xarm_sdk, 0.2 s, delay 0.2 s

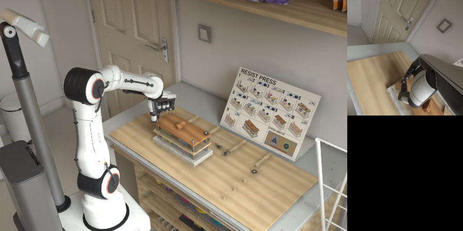R 488 293 140, -3 4 -100, 79 62 0, 6, tips 25 47 155, 25 84 157, 9 64 88, -15 61 79, -31 60 72. Base. Camera -289 -1033 1185, 45 69 -56, 82 -58 -5
arm.set_servo_cartesian([487.6, 293.4, 139.5, 179.9, -2.9, 128.2])
arm.set_gripper_position(36)
arm.move_thumb(24.9, 47.0, 154.8)
arm.move_index(25.4, 83.9, 156.9)
arm.move_middle(9.3, 64.1, 88.4)
arm.move_ring(-14.7, 60.9, 79.2)
arm.move_little(-31.3, 59.5, 72.2)
base.move(0.0, 0.0, 0.0)

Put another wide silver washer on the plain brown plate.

arm.set_servo_cartesian([487.8, 294.2, 133.6, 179.9, -2.9, 128.2])
arm.set_gripper_position(0)
arm.move_thumb(25.4, 53.4, 152.2)
arm.move_index(26.3, 78.0, 153.8)
arm.move_middle(9.3, 63.8, 88.8)
arm.move_ring(-14.9, 60.8, 78.9)
arm.move_little(-30.5, 59.0, 72.5)
